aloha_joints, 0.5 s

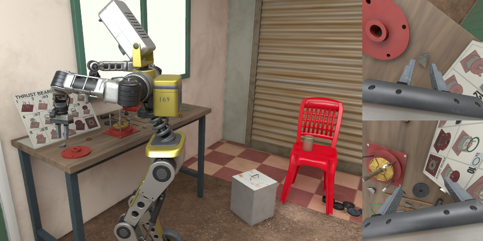R joints 96 68 -91 106 -87 94 -52, 420 -330 179, 0 0 -100, 100 0 0, 94. L joints 97 -9 -124 59 -67 68 -41, 495 -41 58, 2 8 -100, 98 -20 0, 34. Torso joints 402. Base. Camera -274 1267 591, 11 -95 -31, -99 -11 0
[1.694, -0.154, -2.167, 1.023, -1.175, 1.194, -0.714, 0.31, 1.670, 1.183, -1.586, 1.842, -1.516, 1.633, -0.908, 0.86, 0.402, 0.000, 0.000, 0.000]

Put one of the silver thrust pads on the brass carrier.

[1.587, -0.160, -2.145, 0.957, -1.265, 1.181, -0.731, 0.31, 1.670, 1.184, -1.586, 1.843, -1.516, 1.633, -0.910, 0.86, 0.402, 0.000, 0.000, 0.000]
